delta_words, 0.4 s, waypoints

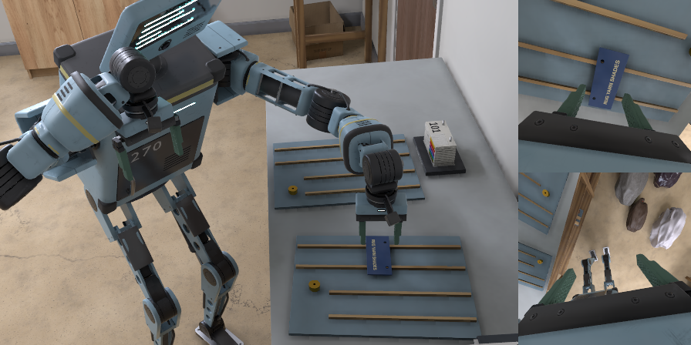R -281 725 1044, 0 100 0, -77 0 -64, 110. L 192 1022 1087, 0 100 0, -100 0 10, 66. Base. Camera 1088, -5 59 80, 100 9 0

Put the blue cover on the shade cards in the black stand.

R right 0 L left 2 near 4 tipaway 0
